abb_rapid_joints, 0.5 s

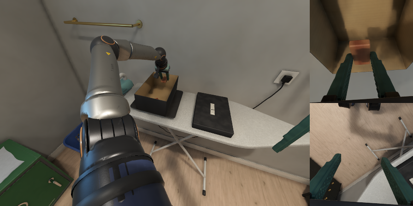R joints 123 5 -85 84 -57 100 -97, 345 36 1193, 0 0 -100, 0 100 0, 80. L joints -15 110 -9 74 -82 44 -144, 438 702 1020, 39 37 -84, -70 71 -1, 34. Torso joints 372. Camera 75 77 1402, 32 69 -64, 91 -42 0
T_ROB_R: MoveAbsJ [123.2,5.2,-85.4,84.1,-57.4,99.9,-96.8], vmax, fine, tool0;
T_ROB_R: g_MoveTo 80.0;
T_ROB_L: MoveAbsJ [-15.5,109.8,-8.6,73.6,-82.0,44.5,-144.3], vmax, fine, tool0;
T_ROB_L: g_MoveTo 34.0;
Set_torso [371.8];

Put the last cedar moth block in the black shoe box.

T_ROB_L: MoveAbsJ [-35.2,105.6,-0.6,71.2,-85.7,32.5,-139.2], vmax, fine, tool0;
T_ROB_L: g_MoveTo 27.4;
